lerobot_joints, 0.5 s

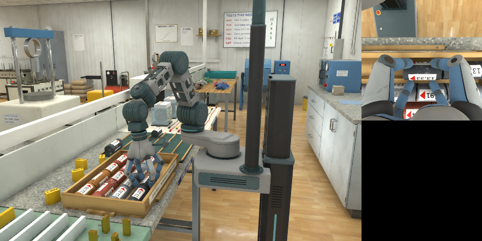R joints 23 -88 21 110 -10 51 29, 323 277 54, -12 1 -99, 71 70 -8, 62, tips 0 -40 156, 41 0 157, 0 41 157, -41 0 157. Torso joints 552. Base. Camera -46 1262 537, 22 -94 -24, -97 -23 -1
{"j1.pos": 22.8, "j2.pos": -87.9, "j3.pos": 21.4, "j4.pos": 109.8, "j5.pos": -10.3, "j6.pos": 50.9, "j7.pos": 28.9, "grip.pos": 39, "thumb_x.pos": 0.0, "thumb_y.pos": -40.5, "thumb_z.pos": 156.2, "index_x.pos": 40.7, "index_y.pos": 0.0, "index_z.pos": 156.8, "middle_x.pos": 0.0, "middle_y.pos": 40.6, "middle_z.pos": 156.8, "ring_x.pos": -40.9, "ring_y.pos": 0.0, "ring_z.pos": 156.8, "t1.pos": 551.6, "forward.pos": 0.0, "left.pos": 0.0, "turn_left.pos": 0.0}

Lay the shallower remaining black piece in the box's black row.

{"j1.pos": 28.0, "j2.pos": -86.7, "j3.pos": 11.0, "j4.pos": 112.3, "j5.pos": -11.1, "j6.pos": 59.4, "j7.pos": 23.9, "grip.pos": 49, "thumb_x.pos": 0.0, "thumb_y.pos": -48.3, "thumb_z.pos": 157.3, "index_x.pos": 48.7, "index_y.pos": 0.0, "index_z.pos": 156.9, "middle_x.pos": 0.0, "middle_y.pos": 49.6, "middle_z.pos": 156.9, "ring_x.pos": -48.9, "ring_y.pos": 0.0, "ring_z.pos": 157.0, "t1.pos": 551.5, "forward.pos": 0.0, "left.pos": 0.0, "turn_left.pos": 0.0}
